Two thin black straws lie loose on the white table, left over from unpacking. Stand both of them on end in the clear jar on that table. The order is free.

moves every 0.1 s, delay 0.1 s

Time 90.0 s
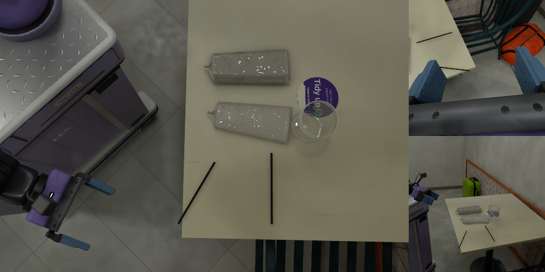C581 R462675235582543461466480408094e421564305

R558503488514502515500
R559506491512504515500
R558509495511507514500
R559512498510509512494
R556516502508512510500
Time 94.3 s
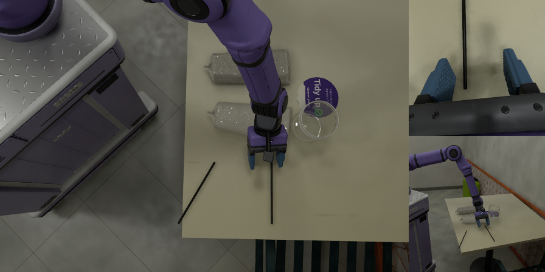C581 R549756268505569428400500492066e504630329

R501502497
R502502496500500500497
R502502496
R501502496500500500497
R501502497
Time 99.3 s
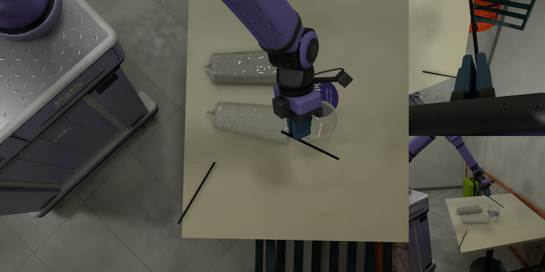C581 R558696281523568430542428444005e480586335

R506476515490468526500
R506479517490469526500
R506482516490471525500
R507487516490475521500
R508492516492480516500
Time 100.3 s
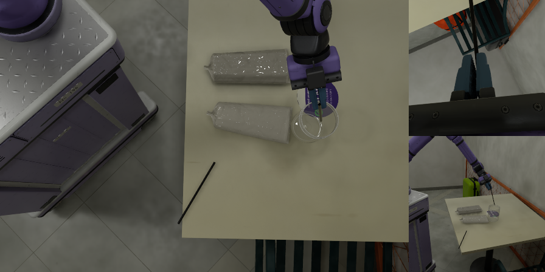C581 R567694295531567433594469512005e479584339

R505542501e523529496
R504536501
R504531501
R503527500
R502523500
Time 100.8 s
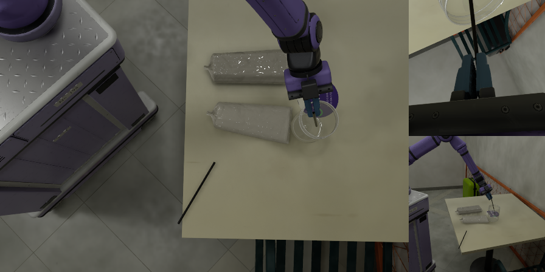C581 R571715295532567433594468513005e491598338

R502519501
R502516501
R501511500
R500508500
R499504500
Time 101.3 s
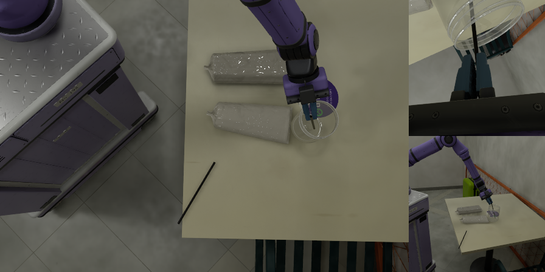C581 R572725296532567433594468513005e496606338

R499500500
hold
hold
R499499500500500500539
hold
R498498500
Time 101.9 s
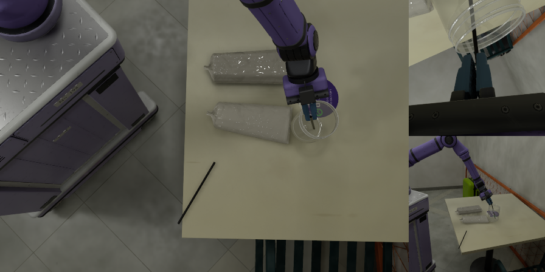C581 R572725296532567433594468513005e496608338

R498498500
hold
hold
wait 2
R497495504
R495490508500501499500
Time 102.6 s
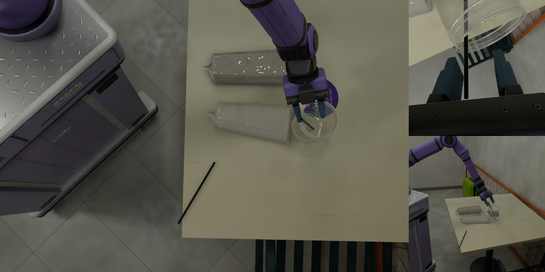C581 R572725296532567433594468513044e496607338

R489485511501504497500
R483483510502508495500
R479486503504516489500
R476492494506525483500e493491495
R474497486507531479500
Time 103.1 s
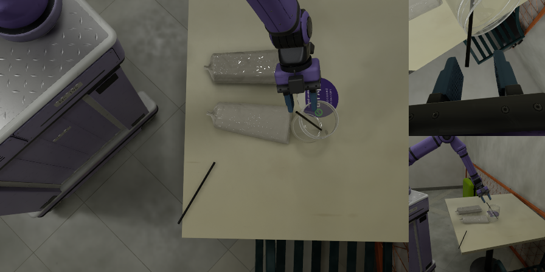C581 R565719299528567431590456494044e493600341

R474501483507534477500
R474504482506534476500
R474506481505534475500
R473508480504535474500
R473509479502535475500
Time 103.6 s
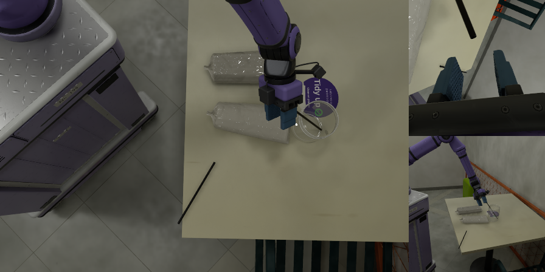C581 R551721290512566426541429443044e491600337

R474511479501535475500
R473512478500535474500e502509487
R473514479499534474500
R473515479498534475500
R474516481497534475500
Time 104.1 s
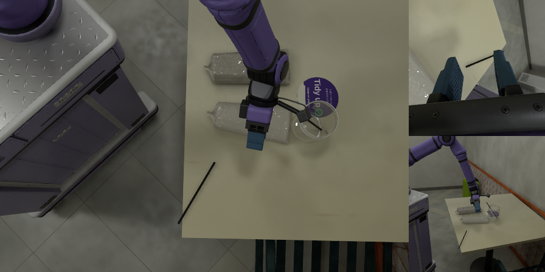C581 R537729278494566425464428440044e492604331

R474516482496534475500
R474516483494534475500
R474517484493534475500
R474518486492535475500
R475518487491534476500e505517491
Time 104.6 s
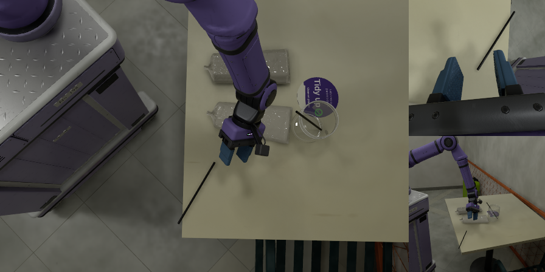C581 R524739269477565428411456489044e495612327

R477520489490533477500e506519491
R478522491490532478500
R482523494491526482500
R487524496492519487500
R493520499495511493500
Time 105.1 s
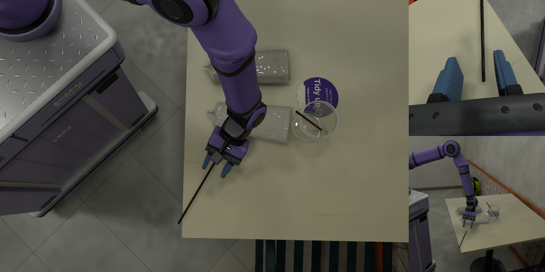C581 R513751264463565434411495545044e499622323

R498513502499504497500
R499505502500501499500
R499501501
hold
R499499500
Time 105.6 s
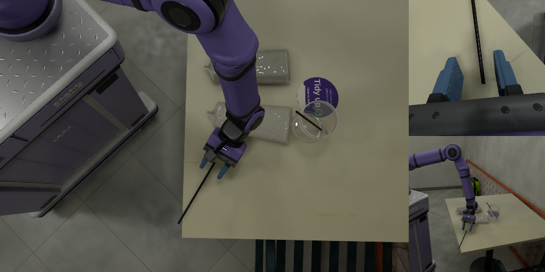C581 R512756264461565435414500552044e501628323

R498499499500500500497
R498500499
R497501498501500500496
R496502497
R496501497500499500496
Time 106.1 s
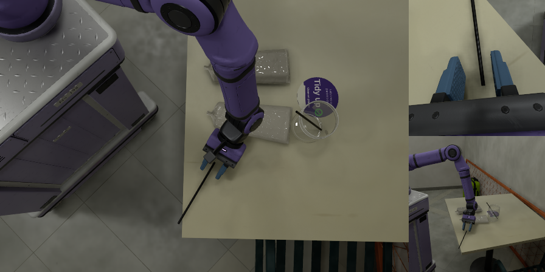C581 R511757263461565435415500552037e501629323

R497501498
R497501497500500500497
R497502497
R497502497
R498502498
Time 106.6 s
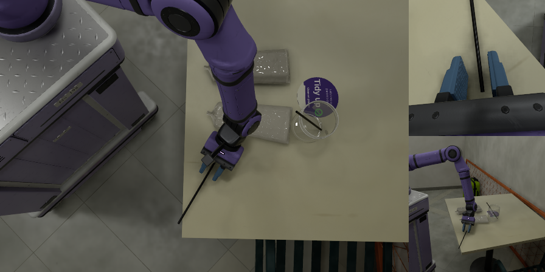C581 R510759262461565435414500551030e501630322

R498502499
R499503500
R499499500
hold
hold
hold
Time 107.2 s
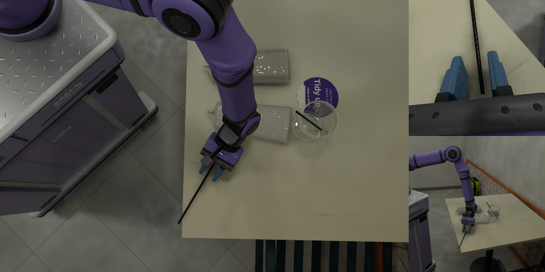C581 R510759261461565435414500551030e502631322

hold
hold
R499499500500500500470
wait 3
R498497500
R498491500
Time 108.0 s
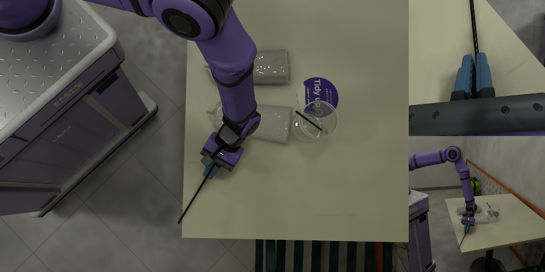C581 R510759261461565435414500551005e502631322

R499483500
R499473500
R499467500
R499469500
R499476500
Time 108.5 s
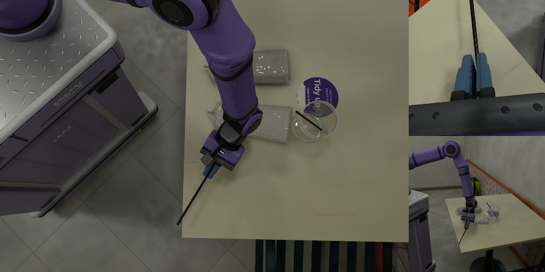C581 R510749261461565435414500551005e499622323

R499487500500500500500
hold
hold
R499494500501498501500
R500488500502495503500
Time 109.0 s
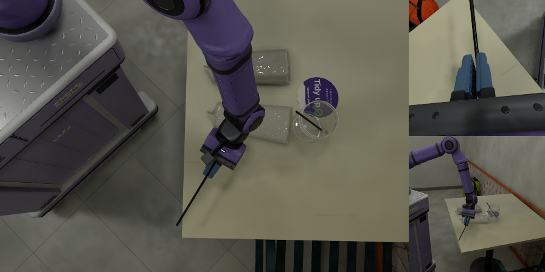C581 R510743262461565435414500551005e497616323

R501479501504491506500
R503472502507487510500
R507466504509480514500
R510463506511474518500
R512464507512471521500e479470497
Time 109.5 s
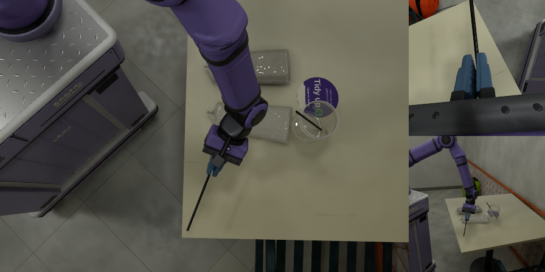C581 R512731263466566433406482530005e491606324

R514466508512470522500e479473496
R516467510511470522500
R518468512510469522500
R520471513510469522500
R521472513509469523500
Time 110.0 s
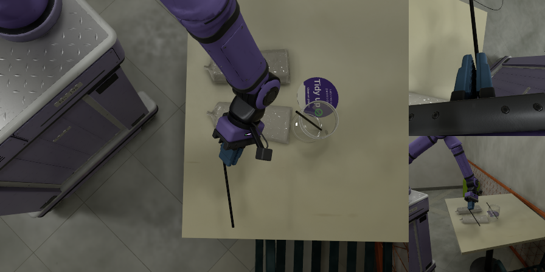C581 R521713268477569431422444471005e481591324

R522473514508468523500
R524473515507468523500
R525475516507468523500
R525477516506468522500
R525478516505467523500e493494497
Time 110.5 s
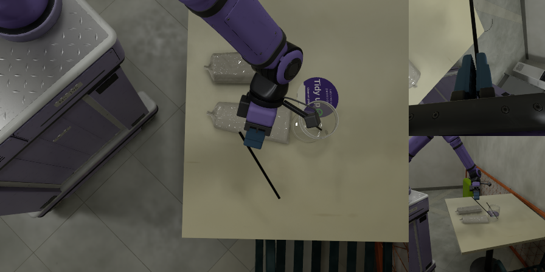C581 R534699276488571431482430431005e475584326

R526479516505467523500
R526481517504466523500
R526483518503466523500
R526484517502466524500
R526486516501466523500
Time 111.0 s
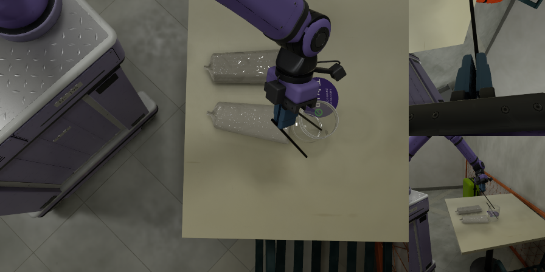C581 R549689285500574433555444438005e472582325

R527488518501466522500
R529489519500467521500
R530493519500471518500
R528498518500478514500
R523505516499487508500
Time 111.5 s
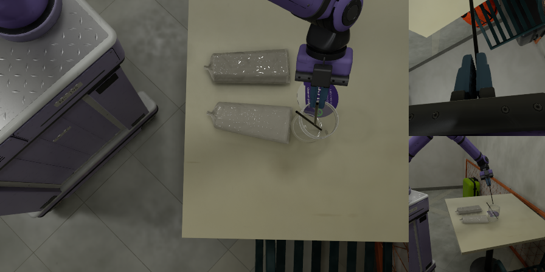C581 R565683295509576436596476485005e475585325

R517513512
R510523507500499500500e516519498
R505531502
R503538500
R502540501
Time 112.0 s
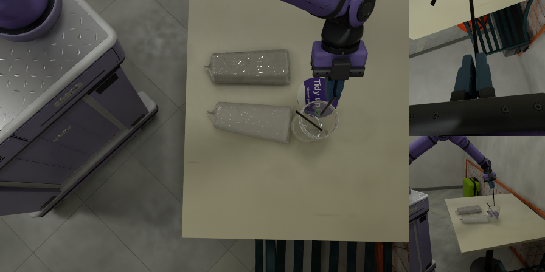C581 R574693300511577437599484497005e484595325

R501538501
R501532501
R500526501
R500522500
R500519500
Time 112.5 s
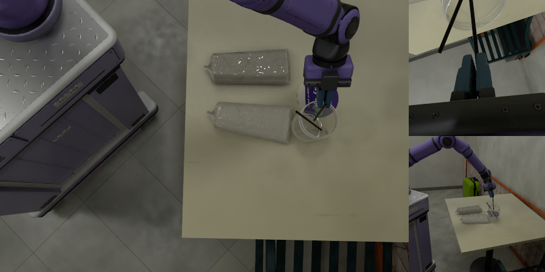C581 R575713300511577437599483497005e492606325

R500516500
R500512501
R500508500
R499504500
hold
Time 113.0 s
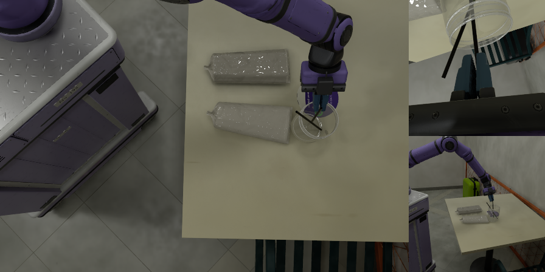C581 R576721300511577437599483497005e495612325

hold
hold
R499498500500500500539
hold
hold
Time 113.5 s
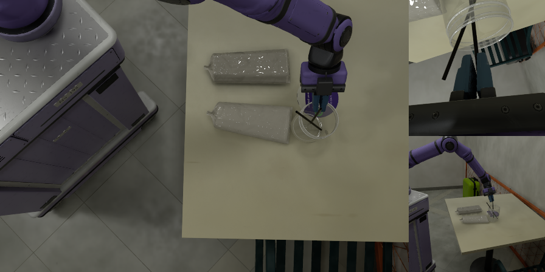C581 R576722300511577437599483497017e495612325

hold
hold
R498495501
R498490504
R497483509
